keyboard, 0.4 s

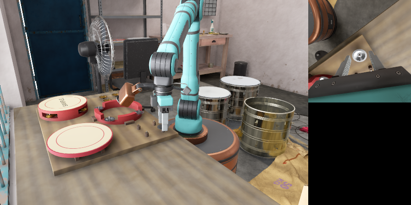R 32 373 762, 0 100 0, 16 0 -99, 54. Camera 424, 0 35 94, 100 0 0

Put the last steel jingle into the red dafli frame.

> f5
